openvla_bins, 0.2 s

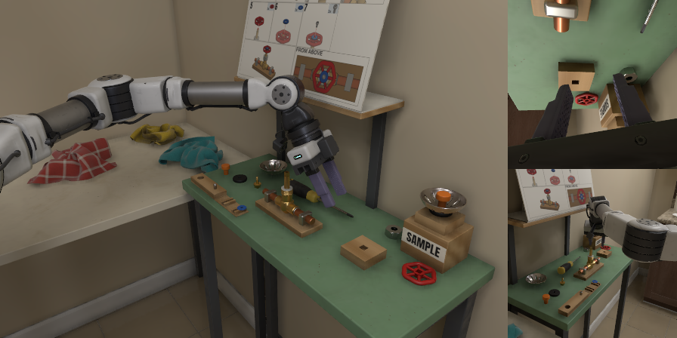R 160 51 798, 44 89 11, 55 -37 75, 46. Camera 485, -4 -90 -42

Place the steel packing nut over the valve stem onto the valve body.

145 136 128 119 109 103 107
